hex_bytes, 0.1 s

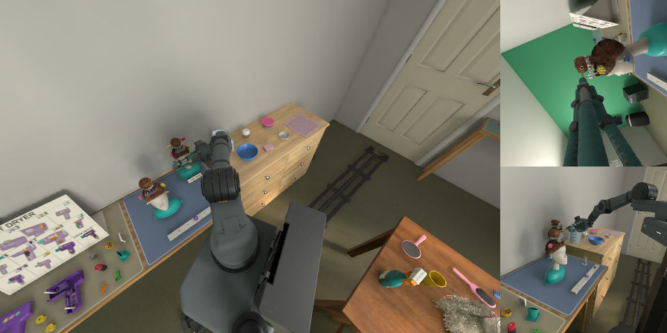R -390 694 537, -77 -1 -63, -25 92 29, 13. Base. Camera 980, 0 79 61, 100 0 0

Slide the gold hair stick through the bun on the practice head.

8037FA7FC800800800FFA800800800
